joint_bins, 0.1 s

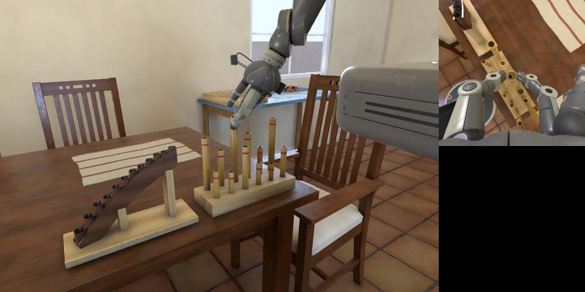R joints 26 35 32 124 37 20 -23, 547 155 230, 19 49 -85, 93 -37 0, 17, tips 0 -23 176, 30 124 157, 0 18 179, -30 124 157. Torso joints 866. Camera -145 426 402, 90 -28 -32, -31 -95 -3

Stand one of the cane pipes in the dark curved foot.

128 128 128 128 128 128 128 0 128 131 127 128 126 129 128 124 126 128 126 129 128
